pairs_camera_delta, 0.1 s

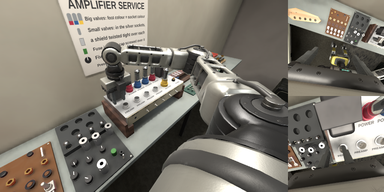R -115 15 506, -5 75 66, 74 -42 53, 37. L -351 -77 -32, 0 79 62, 67 -46 59, 110. Base. Head -48 38. Camera 497, 0 -79 -61

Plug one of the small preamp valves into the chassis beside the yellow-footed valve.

R: position x=-38 y=+35 z=-6 rotation rx=-1.5 ry=+0.5 rz=-1.0 | L: position x=+0 y=+0 z=+0 | base forward=+0 left=+0 turn_left=+0.0
